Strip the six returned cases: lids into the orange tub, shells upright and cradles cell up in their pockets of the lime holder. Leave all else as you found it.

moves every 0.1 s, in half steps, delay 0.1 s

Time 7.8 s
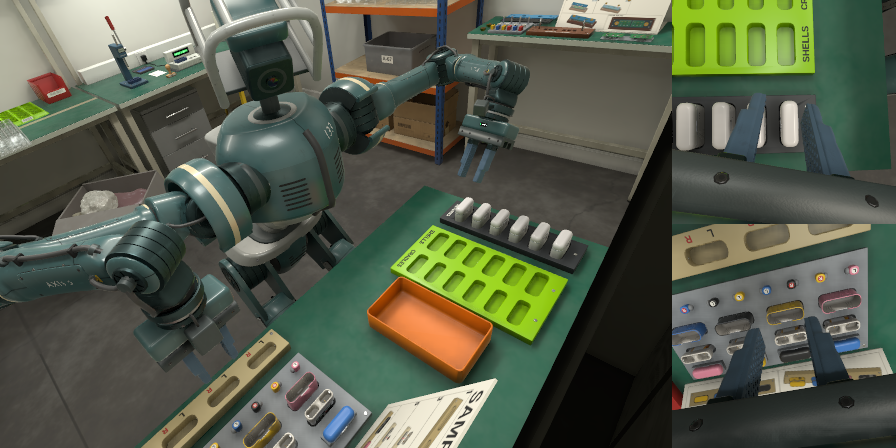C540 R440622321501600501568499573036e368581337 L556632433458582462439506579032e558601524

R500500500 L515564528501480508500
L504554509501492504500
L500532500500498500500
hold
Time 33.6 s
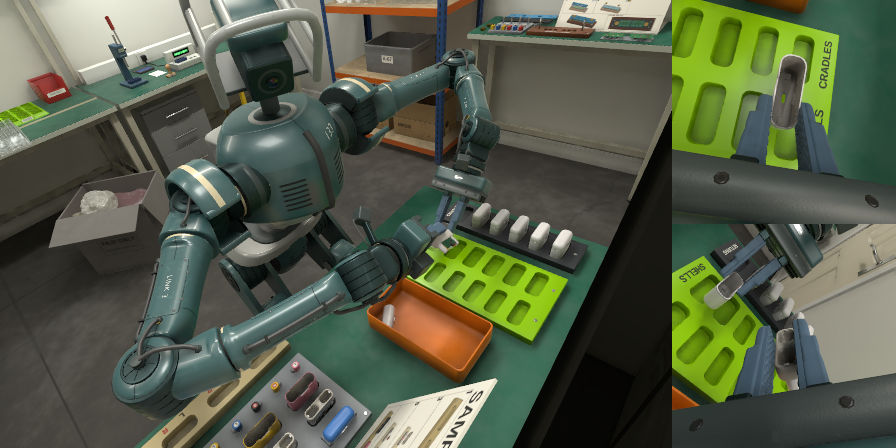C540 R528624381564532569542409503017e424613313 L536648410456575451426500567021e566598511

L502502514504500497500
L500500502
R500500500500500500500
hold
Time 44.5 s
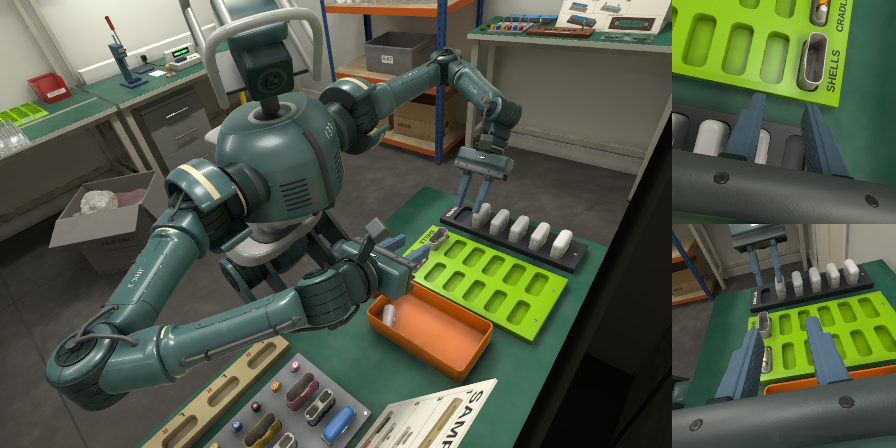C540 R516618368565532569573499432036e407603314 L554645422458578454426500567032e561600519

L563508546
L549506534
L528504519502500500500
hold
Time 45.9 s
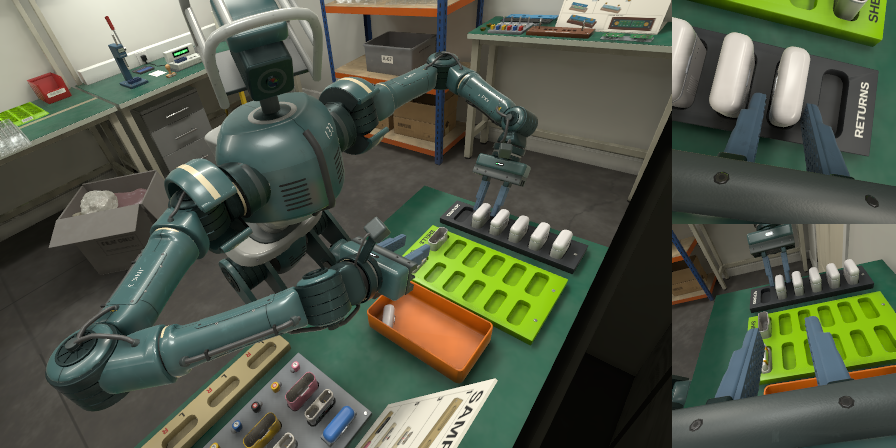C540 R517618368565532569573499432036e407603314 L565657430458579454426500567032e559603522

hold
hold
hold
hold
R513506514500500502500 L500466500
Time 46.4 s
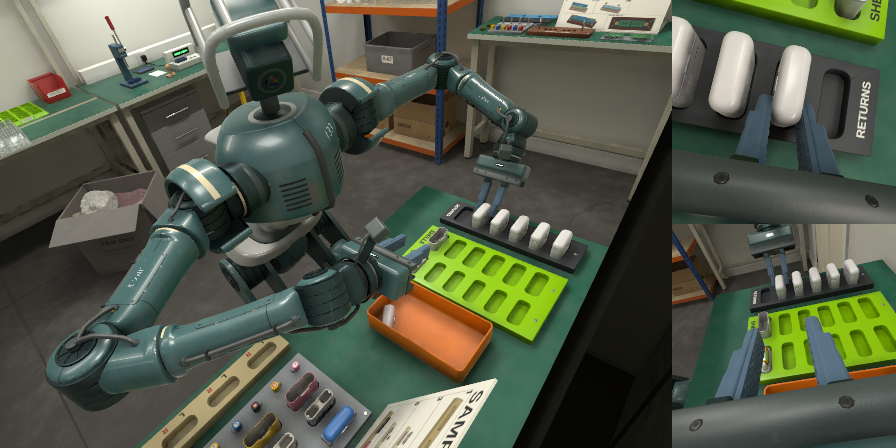C540 R517618368565532569573499432036e407603314 L565658430458579454426500567021e559603522

R523512524499500504500 L497432496
R518510521 L482416479496500503500
R507504507498500502500 L464420456493500507500e511478482
L444442427490500510500e524472463
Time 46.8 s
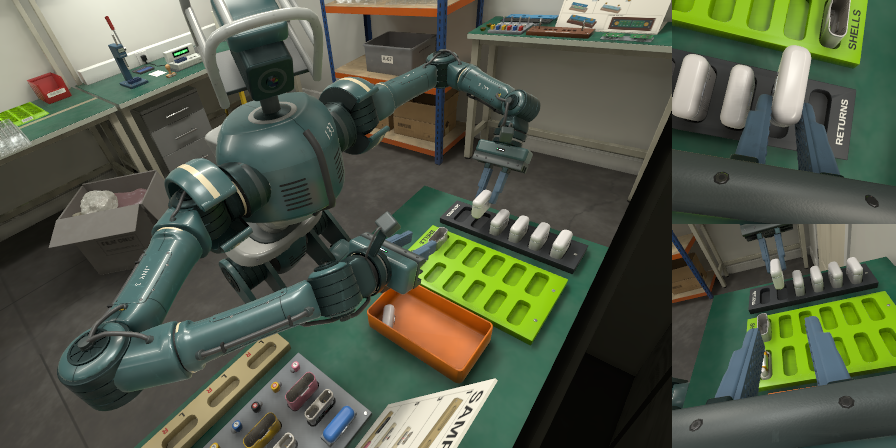C540 R520620371564534569574500432036e412603313 L563645427458578453426500567021e559601522

L431466409486500513500e530476454
L423482402484500515500e533482445
L421484400482502515500e535480433
L421484402482502515500e534484427
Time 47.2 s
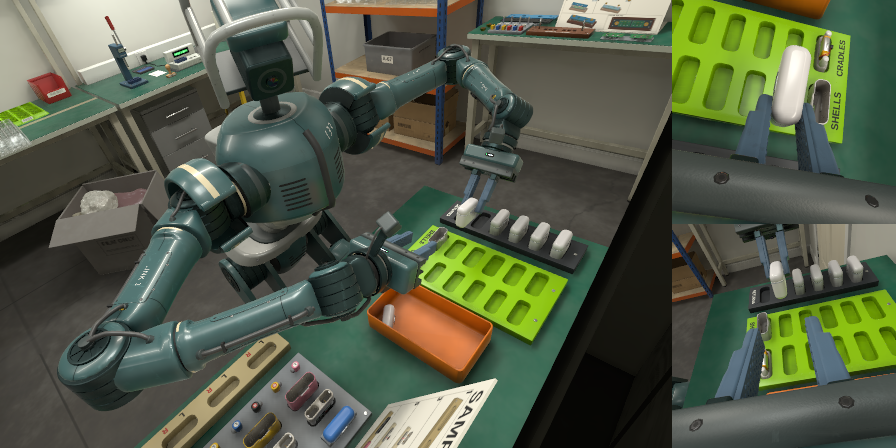C540 R520620371564534569574500432036e412602313 L549637408451569447426500568021e565596513

L426484406484500515500e530484428
L434484414486498513500
L442488425488500510500
L453490439489500508500
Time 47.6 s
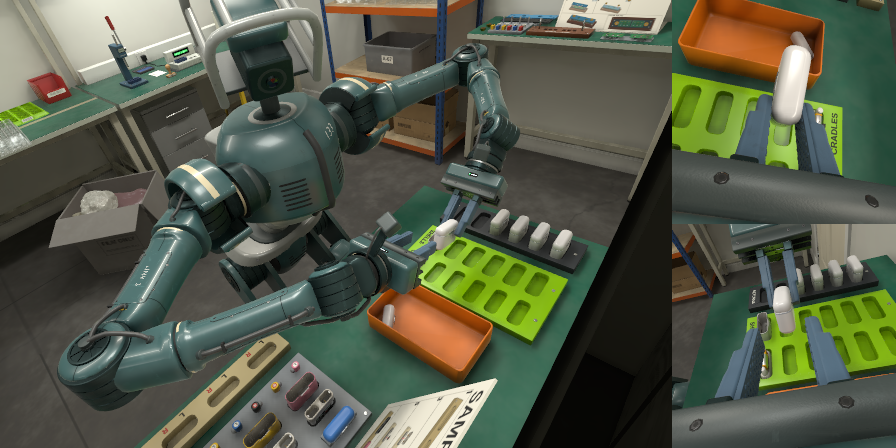C540 R520620371564534569574500432036e412603313 L534634390445559441427500568021e571593498

L463492454491500508500
L479494473
L494498491496500503500
L500500500498500500500
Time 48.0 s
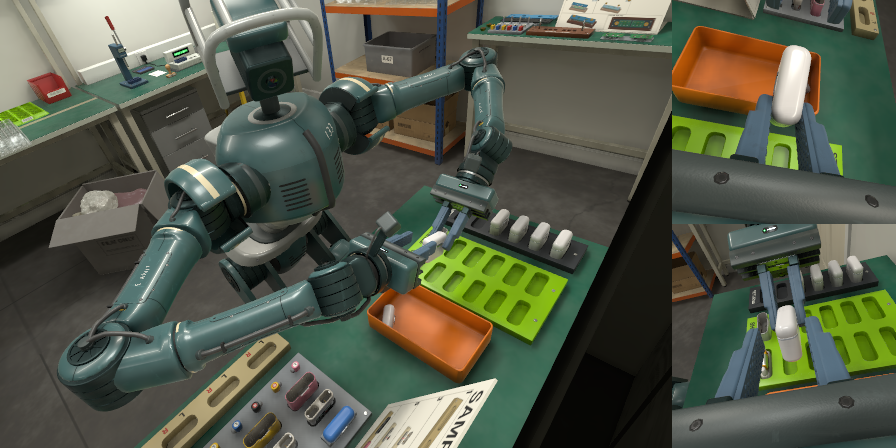C540 R520620371564534569574500432036e412602313 L528633382442553438427500568021e573593488

hold
L500500500
R503504504500500500497
R513514516500502500500
R528526532500504500500
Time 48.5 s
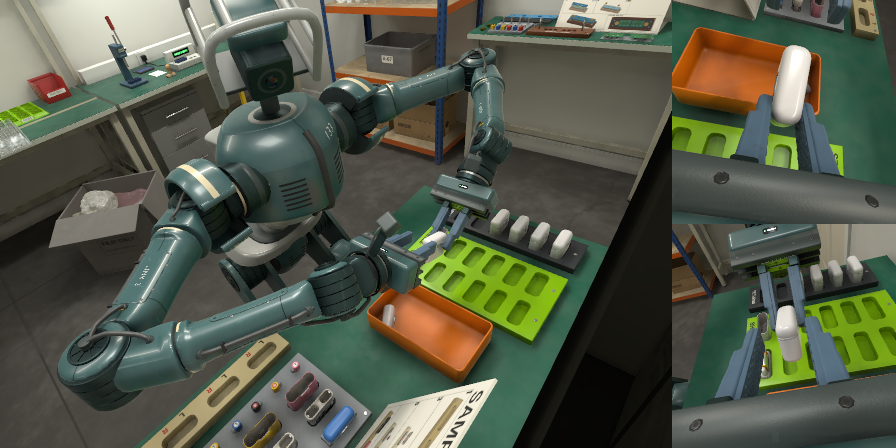C540 R520620371564534569574500432033e412603313 L528633382442553438427500568021e573593489

R535530538
R535526536
R530518529
R522512522
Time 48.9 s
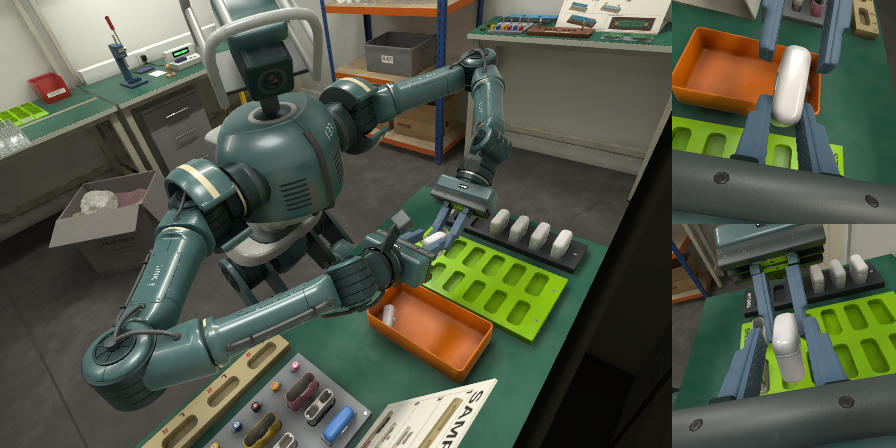C540 R526625378565534568573500431033e421603312 L528633382442553438427500568021e573593489

R513506514
R505502505498502500467
hold
R500498500500500500500
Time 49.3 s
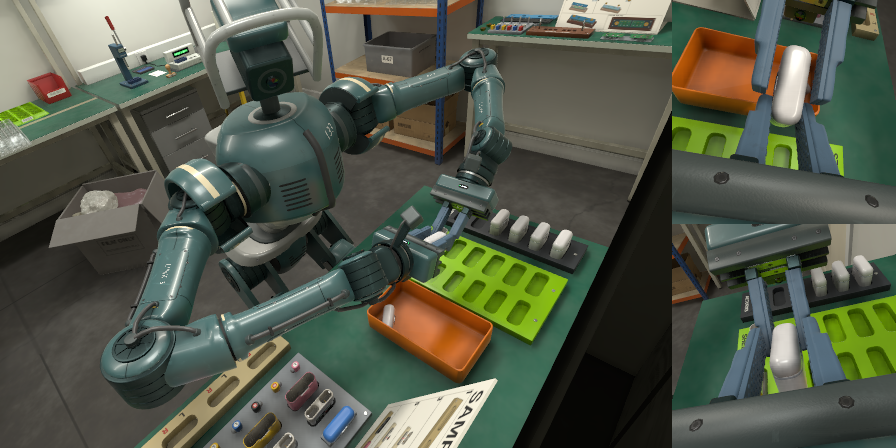C540 R529627382565535568572500431028e425602313 L528633382442553438427500568021e573593489

hold
hold
hold
L500500500500500500510
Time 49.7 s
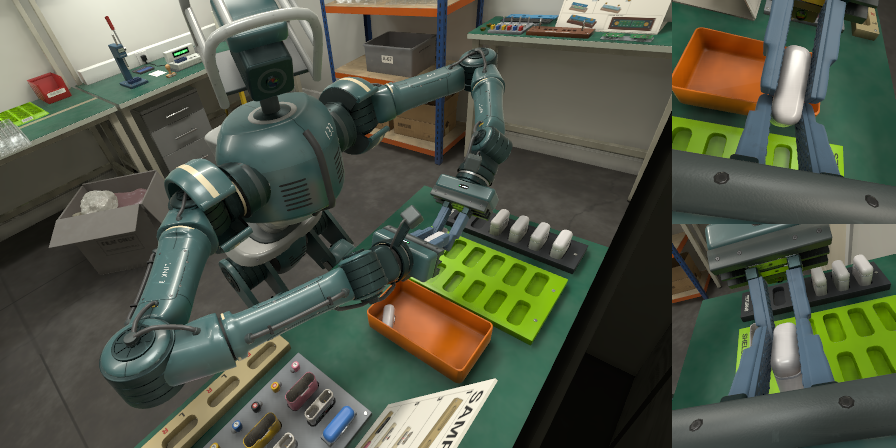C540 R529627382565535568572500431022e425602313 L528633382442553438427500568021e573593489

L500500500500500500508
hold
hold
L497502496495500505500
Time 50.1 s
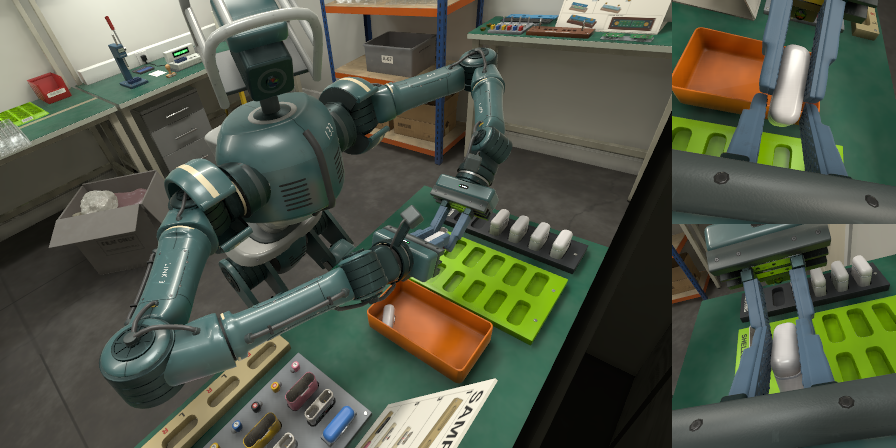C540 R529627382565535568572500431022e425602313 L528633382442553438427500568029e573593488

L493508493486500515500
L490512490478502522500
L490512488476502525500
L492508491481500518500
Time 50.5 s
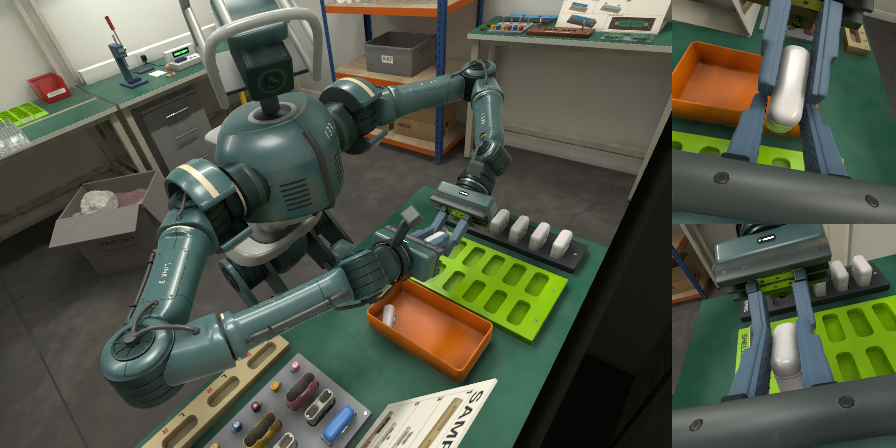C540 R529627382565535568572500431022e425602313 L526634380437539433427500569029e574600489

L495504495490500510500
L498500498496500503471
hold
hold
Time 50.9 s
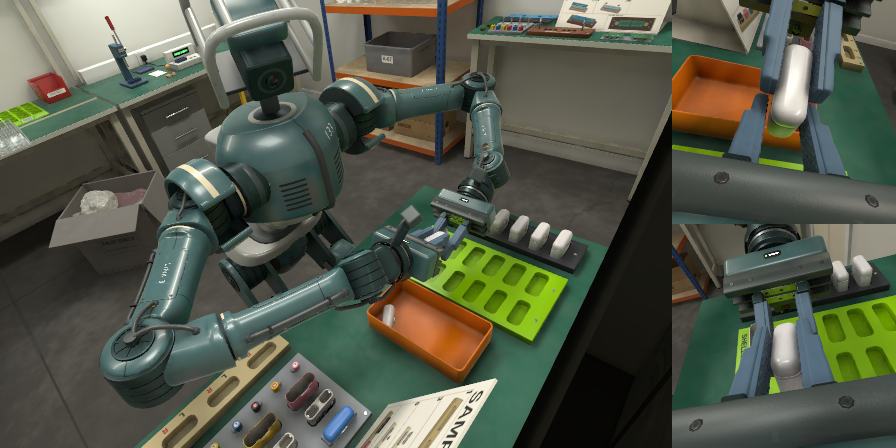C540 R529627382565535568572500431022e425602313 L526635379435531431427500569024e573608490

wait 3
R502498500
R502494500
R505486503e502482500
R505478505
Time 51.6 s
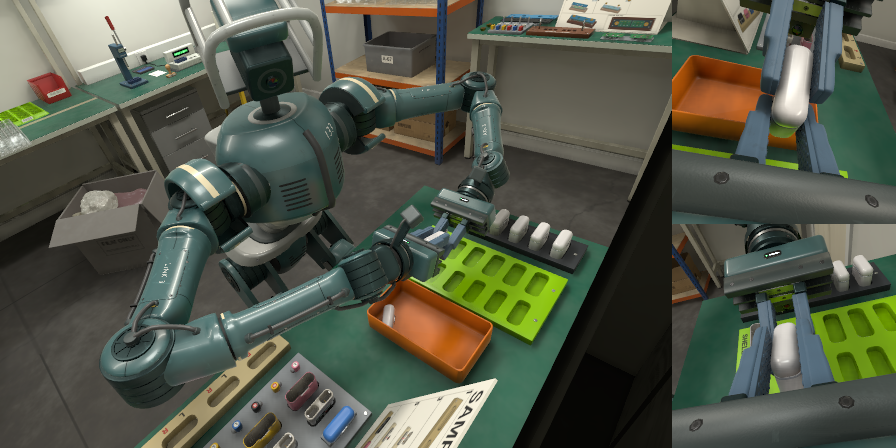C540 R529627382565535568572500431022e425602313 L526635379435531431427500569021e573608490

R508468509
R510462510
R505476507
hold
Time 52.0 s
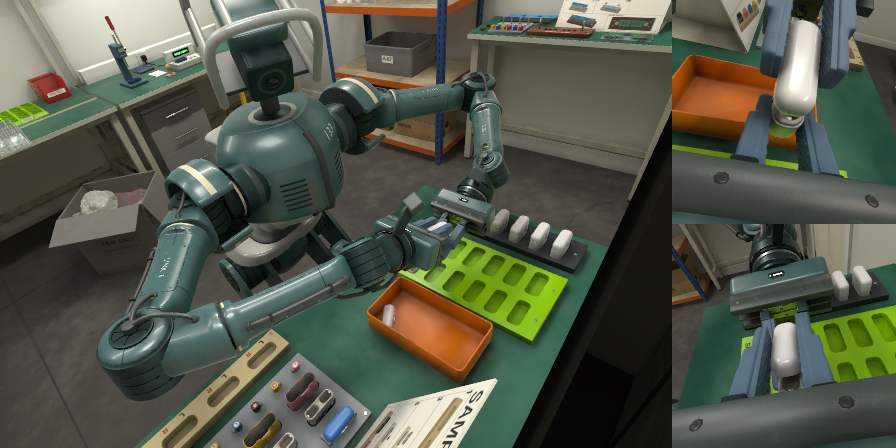C540 R531621383565535568572500431022e427597313 L526635379435531431427500569021e574608490

hold
R500500500
hold
R487494482498500500500
R461484454496500503500
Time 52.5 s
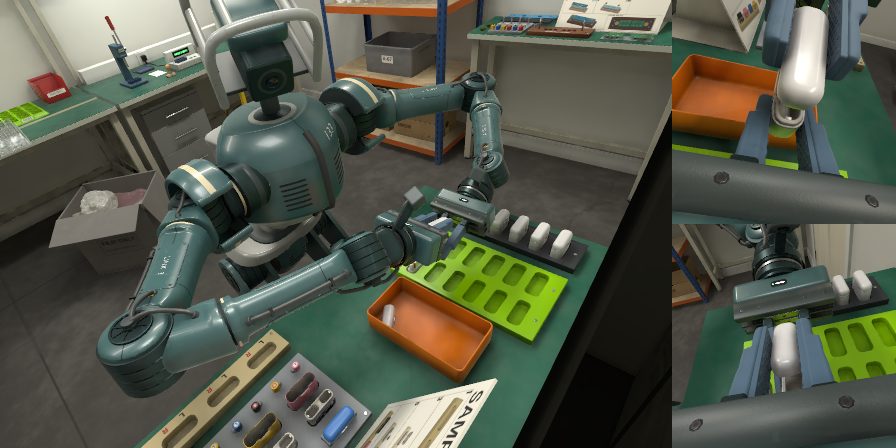C540 R531620384565535568572500431022e427597313 L526635379435531431427500569021e574608490

R438474424495500505500 L500500500
R427472410493498507500
R437508420488498512500
R460566446481498518500e464496504
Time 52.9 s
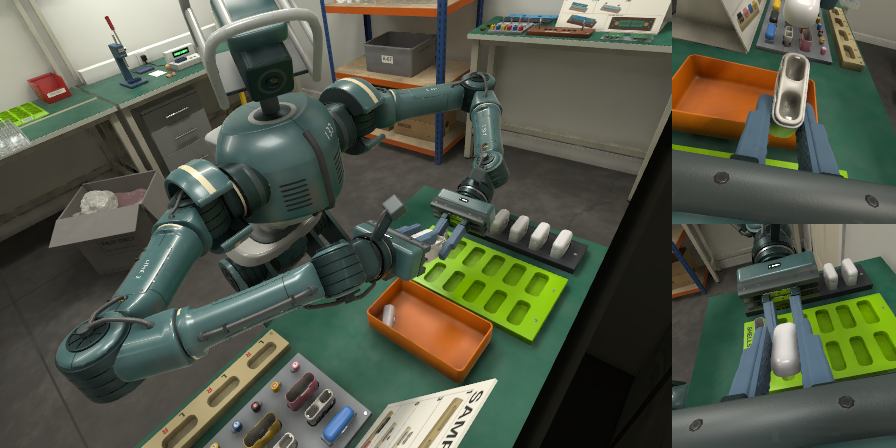C540 R520616370564539566572499431022e412598313 L526635379435531431427500569021e573608490

R483612475478498522500
R501630494476498525500
R506626501478500522500
R507612503479500520500
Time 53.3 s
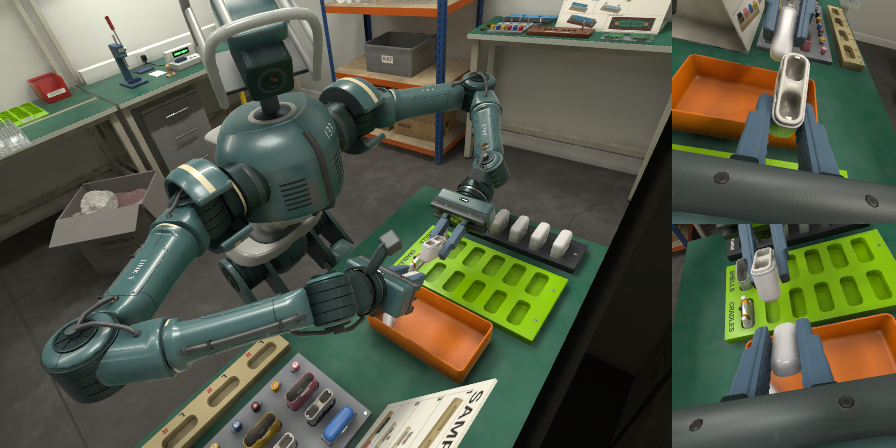C540 R515634363556557560573500432022e411598313 L526635379435531431427500569021e573608490

R504594501482500515500e542494498
R504572501486500513500e536494500
R504548499489500508510 Le500496502
R502524500495500505508
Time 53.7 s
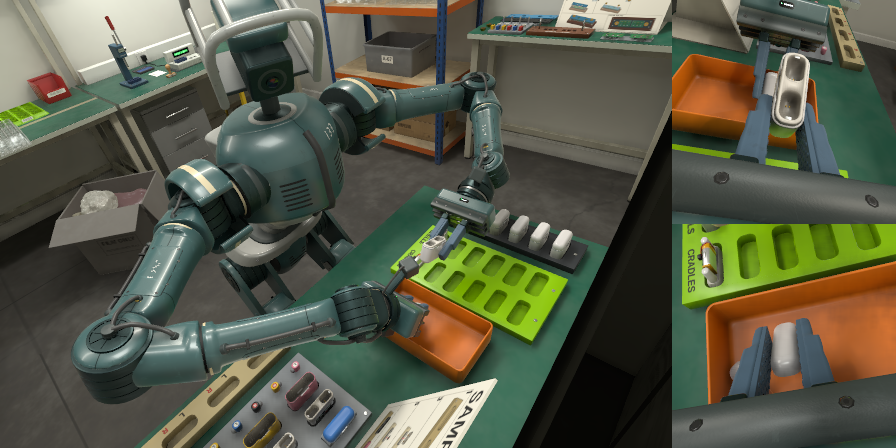C540 R516654363548570553574500432022e419598313 L526635379435531431427500569021e574608490

hold
hold
hold
hold
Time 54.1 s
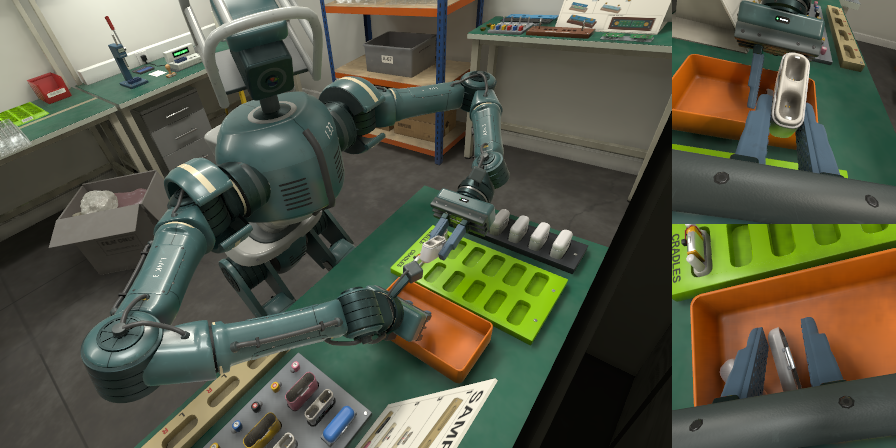C540 R516658363547572551574500432030e421598313 L526635379435531431427500569021e574607490

hold
hold
R498454500507500493500
R496408499514500487500
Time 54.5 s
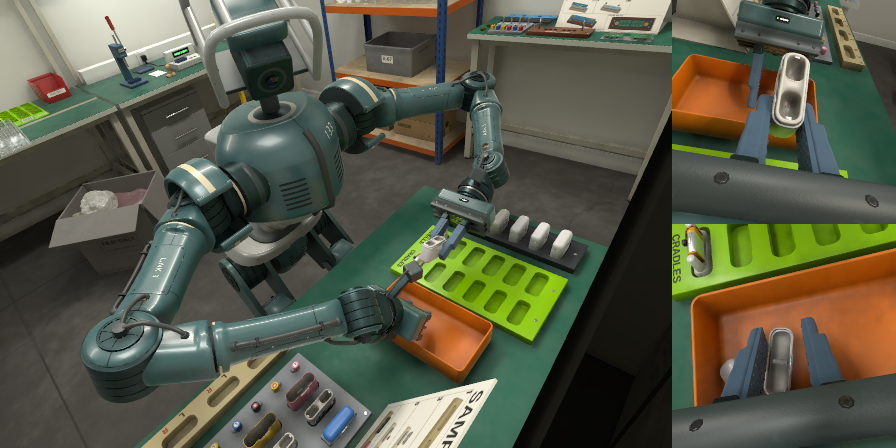C540 R516658363547572551574500432030e421598313 L526635379435531431427500569021e574607490

R494378499517500483500
R496374503519500482500
R507386519524500477500
R517406538530500472500
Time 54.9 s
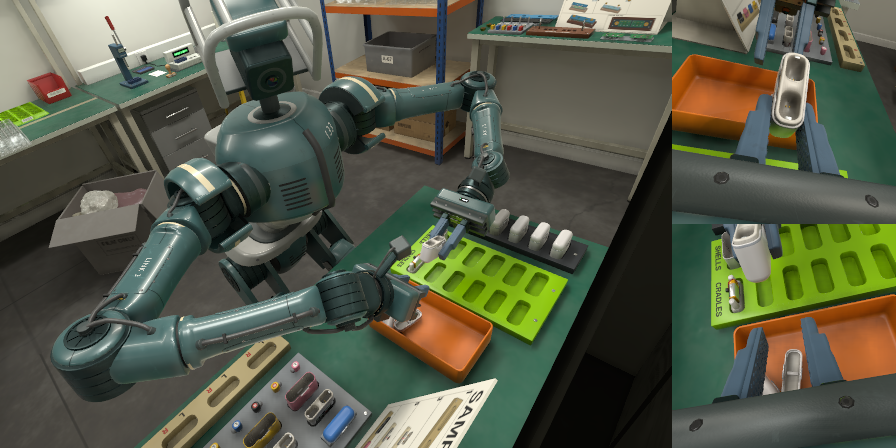C540 R516635363554561558573500432030e413596313 L526635379435531431427500569021e574607490

R527440548530500474500
R529466548526500477500
R519488529516500487500
R506496511507502495500
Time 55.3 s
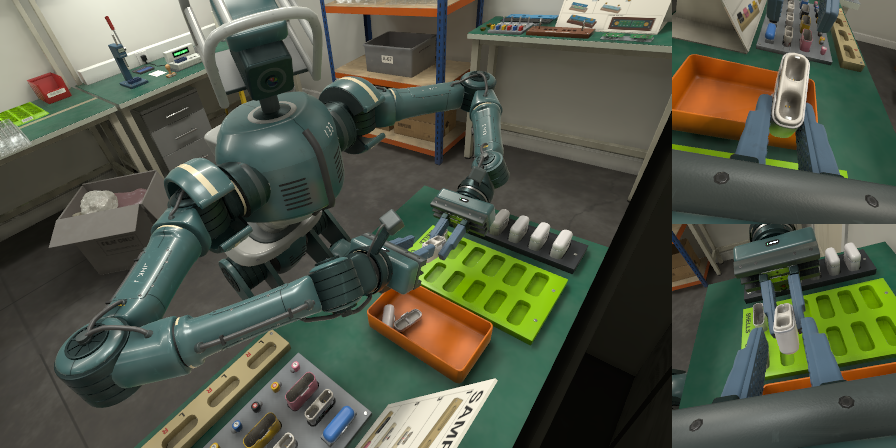C540 R520621372563538568573500432030e413601313 L526635379435531431427500569021e574607490

hold
hold
R520512519500500498491e526494499
R537522538
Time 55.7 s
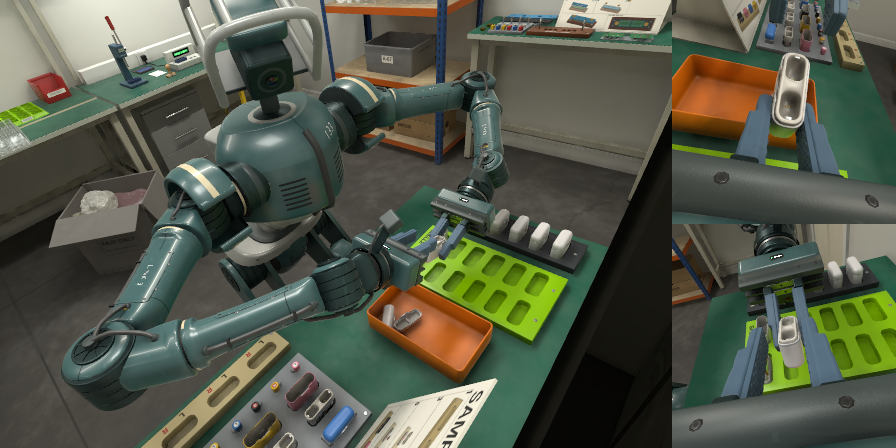C540 R521620373565534568572501431030e414602313 L526635379435531431427500569021e574607490

R542524543
R532520533498502500500
R515516518
R503512506
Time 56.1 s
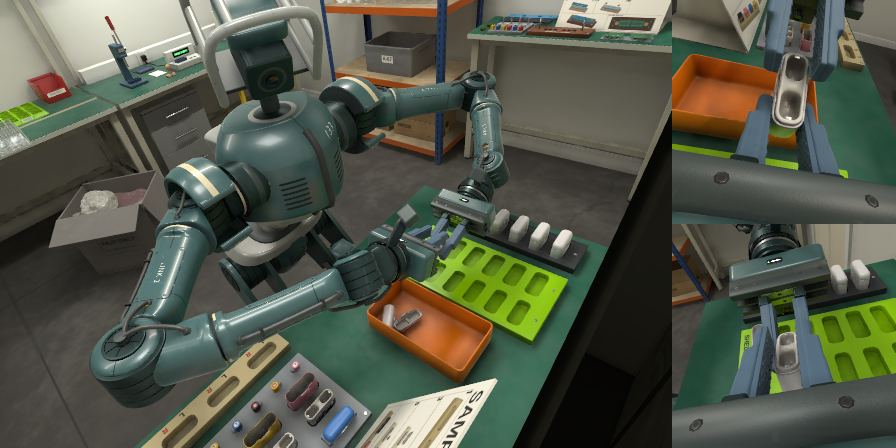C540 R529625381565534568572499431021e424601313 L526635379435531431427500569021e574607490

R497512496
R497510496
R498508498
hold
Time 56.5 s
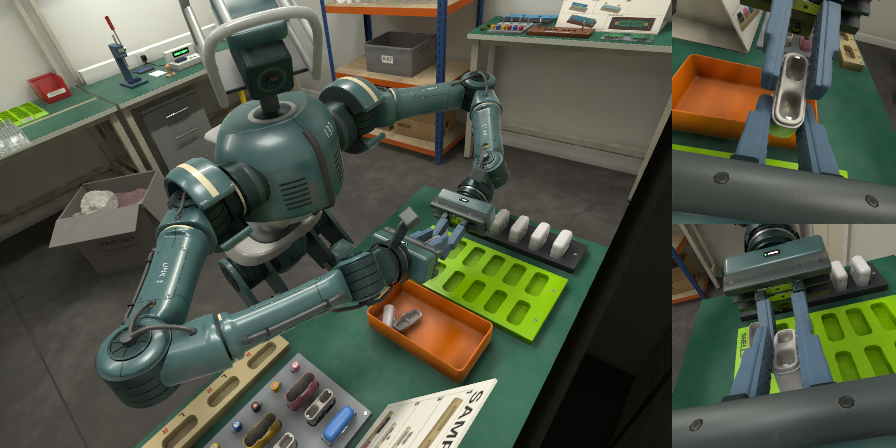C540 R529627381565534568572499431021e424602313 L526635379435531431427500569021e574607490

R500502498
hold
R500502500500500500479
hold
hold
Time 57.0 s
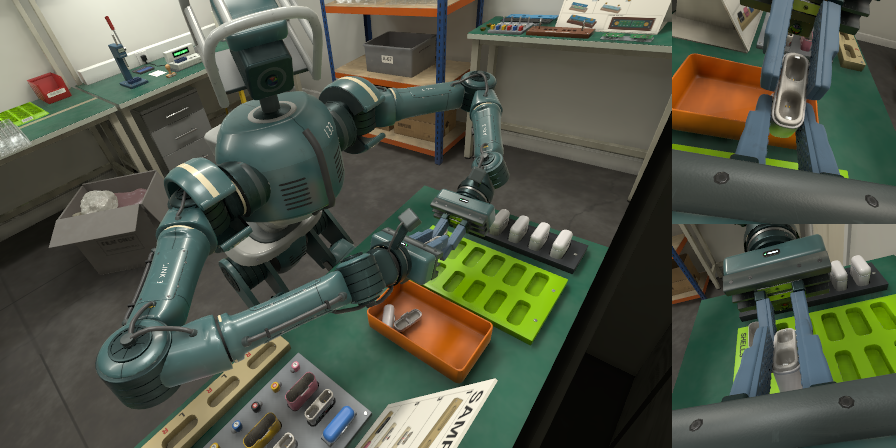C540 R529627381565534568572499431018e424602313 L526635379435531431427500569021e574607490

R500502498
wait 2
L500498502500500500510
L500498502500500500508
hold
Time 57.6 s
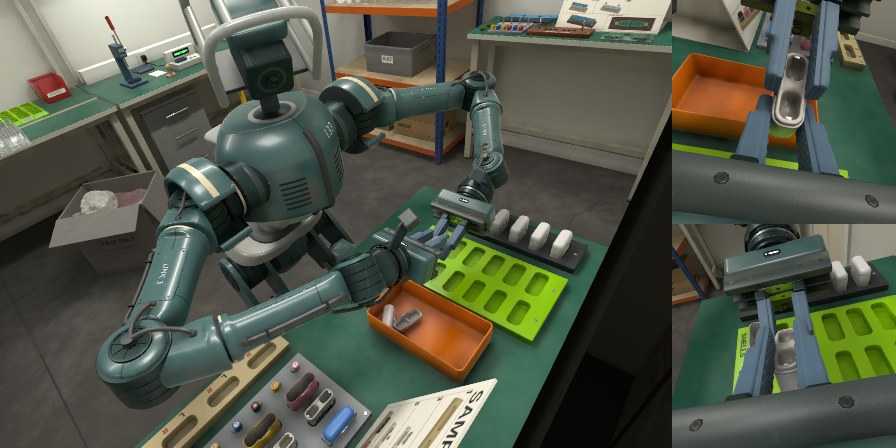C540 R529627381565534568572499431017e424603313 L526635379435532431427500569022e574607490

hold
L502498502505502495500
L505492505514502487500
L508488509523500480500
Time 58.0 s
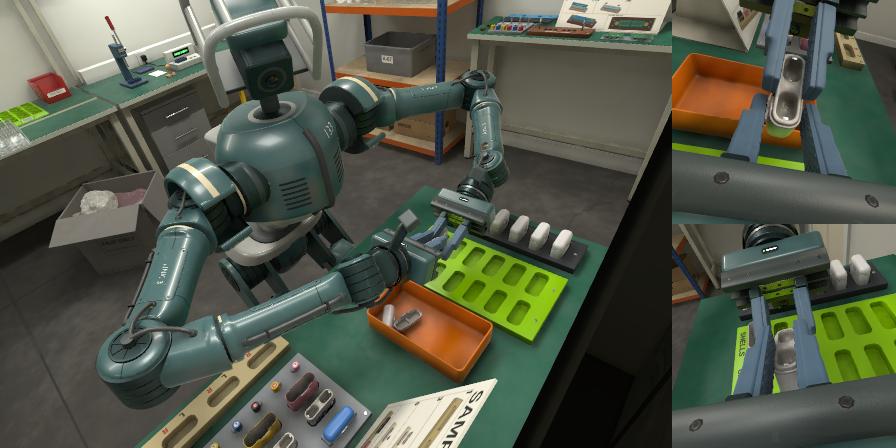C540 R529628381565534568572499431017e424603313 L526635380435533432428500569029e574606490

L510488510526500475500
L510490508520500478500
hold
L502500502502500498471
